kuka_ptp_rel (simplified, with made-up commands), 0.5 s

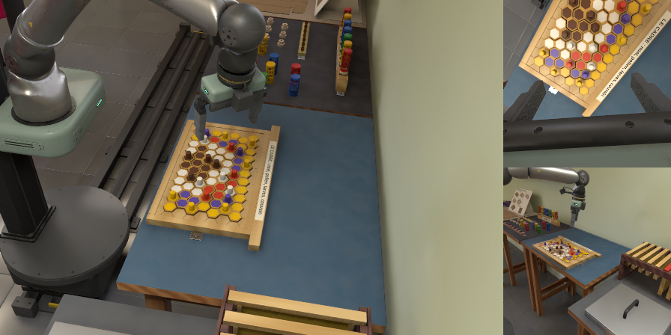R joints 23 37 -5 61 7 91 -157, 578 -238 203, -11 13 -99, 77 64 0, 110. Torso joints 349. Base. Camera 700 -995 779, -7 74 -67, 99 14 6

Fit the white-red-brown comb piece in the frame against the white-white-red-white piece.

PTP_REL {A1 -2.21, A2 -1.90, A3 -0.69, A4 -2.46, A5 -3.16, A6 -3.55, A7 1.62}
